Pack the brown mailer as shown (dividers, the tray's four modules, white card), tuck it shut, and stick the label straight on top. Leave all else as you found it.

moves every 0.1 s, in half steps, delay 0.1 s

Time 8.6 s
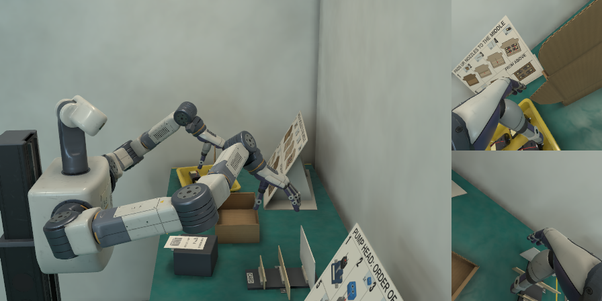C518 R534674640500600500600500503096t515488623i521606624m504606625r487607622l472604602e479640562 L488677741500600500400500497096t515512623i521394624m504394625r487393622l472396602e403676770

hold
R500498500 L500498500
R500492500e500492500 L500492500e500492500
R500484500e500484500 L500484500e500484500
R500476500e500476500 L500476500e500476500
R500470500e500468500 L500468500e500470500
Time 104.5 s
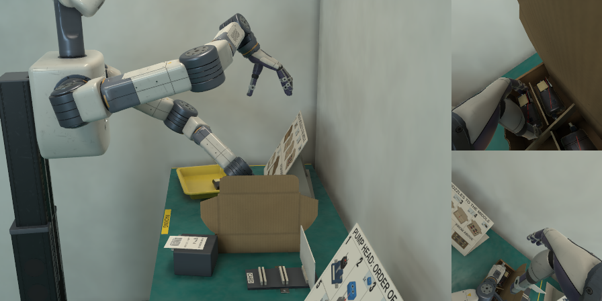C518 R531596680500600500599500513096t515488623i521606624m504606625r487607622l472604602e484562597 L536704664506599487400506500090t515505624i524400625m506400625r490457556l478458551e459627730

Lm500498500
L500498500i500502500
L500486500
L503474500e507484510
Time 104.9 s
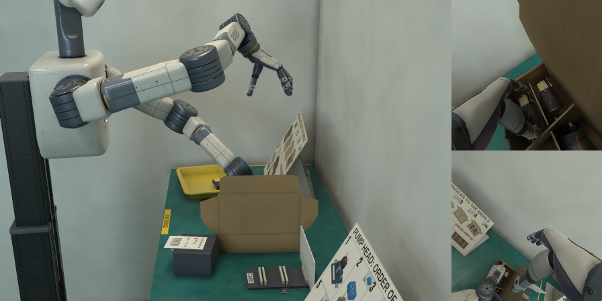C518 R532596680500600500599500513096t515488623i521606624m504606625r487607622l472604602e484562597 L536704664506599487400506500090t515505624i524401626m506400626r490457556l478458551e459627731

L501464501e510476515
L500456500m500498499
L500452500t500501500i500499500m500499499r500501502l500501502
L500452500m500501500r500502504l501502503
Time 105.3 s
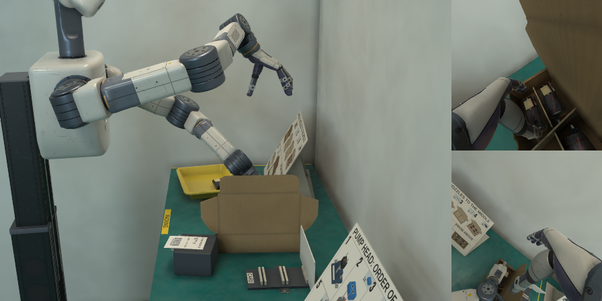C518 R532596680500600500599500513096t515488623i521606624m504606625r487607622l472604602e484563597 L536695664506599487400507500090t515505624i524401626m506398625r490457556l478458551e461622734

L500468500i500499500r500501503l501503504
L500484500t500501500r500501506l501501505
Li500499500
Ll500500503
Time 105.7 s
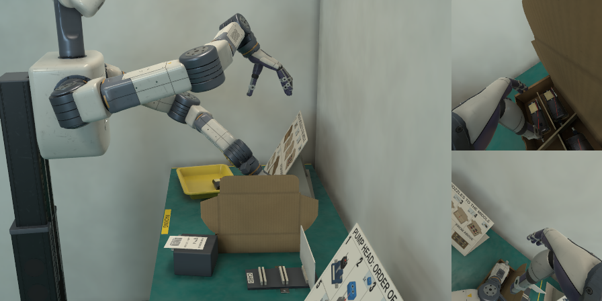C518 R531595680500600500599500513096t515488623i521606624m504606625r487607622l472604602e484563597 L536689664506599487400506500092t515507624i524400626m506399625r490459561l479461556e461620736

Lr500500502l500500502
Lr500500502
Ll500500501
Lr500500502
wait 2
L485490540502516513500t500504499i500496499m500496500e499472540
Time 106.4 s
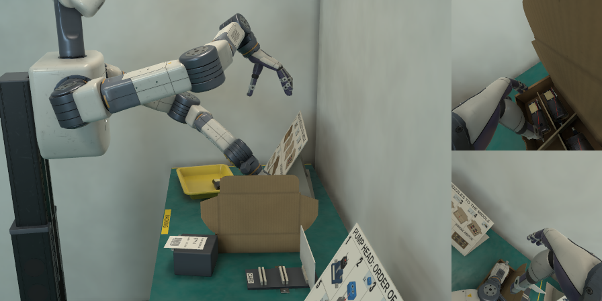C518 R532596680500600500599500513096t515488623i521606624m504606625r487607622l472604602e484563597 L536689664506599487400506500093t515507624i524399626m506399625r490459566l478461559e461620736

L470482582505532527500e493448575
L467476603507536531500e489440580
L464478600507536531500e486446568
L465480599507538531500
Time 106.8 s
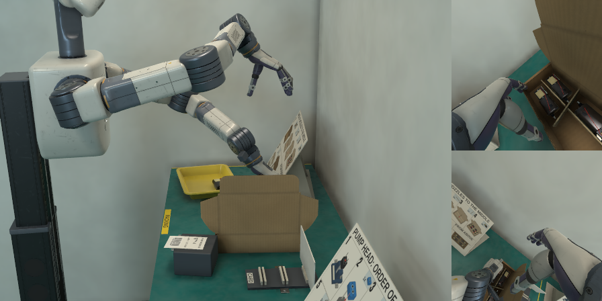C518 R531596680500600500599500513096t515488623i521606624m504606625r487607622l472604602e484563597 L529686681486599492403488521096t515511623i524395625m506396625r490459566l478461559e459609751

L464484595505538530500
L463486596505536524500
L458490598506534517500
L458494598505534513500
